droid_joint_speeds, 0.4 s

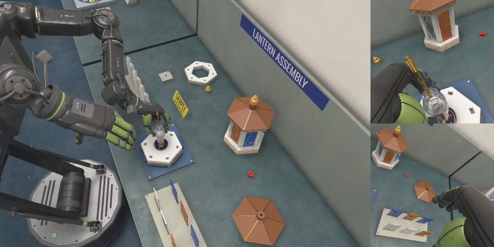R joints 1 126 22 123 107 -59 46, 399 -285 1201, 0 0 -100, 100 0 0, 96, tips 15 -12 123, 21 106 124, 4 106 125, -13 107 122, -28 104 102. L joints 78 12 -100 97 34 -78 126, 510 -54 893, 14 -33 -93, -92 -39 0, 28, tips 15 -25 124, 24 -68 126, 6 -69 125, -10 -43 56, -22 -42 51. Torso joints 444. Base. Camera 547 -664 1731, 6 60 -80, 100 -10 0

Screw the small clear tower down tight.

[0.01, -0.01, 0.00, 0.00, 0.00, 0.00, 0.00, 0.00, 0.000, 0.000, 0.000, 0.000, 0.000, 0.000, 0.000, 0.000, 0.000, 0.000, 0.000, 0.000, 0.000, 0.000, 0.000, 0.04, 0.17, -0.03, 0.04, 0.04, 0.47, -0.48, 0.86, 0.000, -0.003, 0.000, -0.002, 0.003, -0.003, -0.002, 0.003, 0.000, 0.000, 0.000, 0.000, 0.000, 0.000, 0.000, 0.000, 0.000, 0.000, 0.000]
